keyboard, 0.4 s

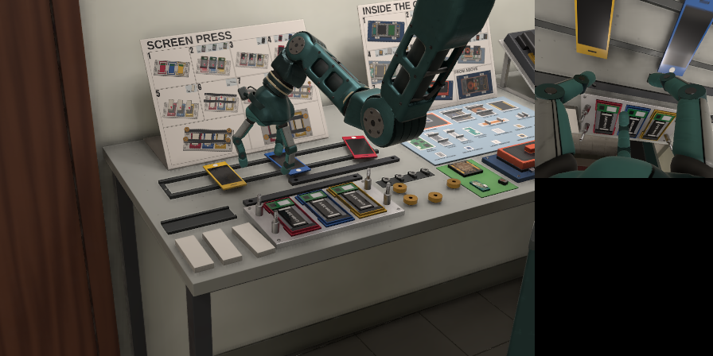R 9 658 1344, 0 100 2, 99 0 16, 85, tips 0 -55 153, 42 24 153, -42 24 153. Base. Camera 1596, 0 46 89, 100 -1 0

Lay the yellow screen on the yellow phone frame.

> a62 f14 w21 k1 e10 x17 thumb 0 6 -1 index -8 -5 -2 middle 10 -6 -2
